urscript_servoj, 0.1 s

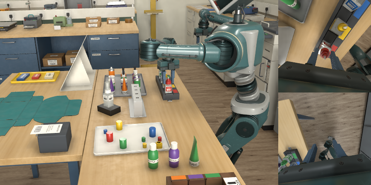R joints 136 95 -116 122 -83 108 -96, 308 -418 191, 0 0 -100, -82 -58 0, 52. L joints 95 31 -98 119 -89 83 -135, 355 75 95, 0 0 -100, -68 -73 0, 39. Torso joints 390. Base. Camera -236 1572 650, 43 -83 -36, -89 -45 -2
servoj([2.3705, 1.6569, -2.0328, 2.1298, -1.4412, 1.8866, -1.6755]) # right
rq_move(134) # right
servoj([1.6542, 0.5455, -1.7027, 2.0845, -1.5491, 1.4549, -2.3605]) # left
rq_move(166) # left
set_torso([0.390])
set_base([0.000, 0.000, 0.0000])

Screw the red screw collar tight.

servoj([2.3674, 1.6590, -2.0363, 2.1315, -1.4454, 1.8818, -1.6763]) # right
servoj([1.6578, 0.5454, -1.7134, 2.0855, -1.5526, 1.4449, -1.8872]) # left
set_torso([0.392])
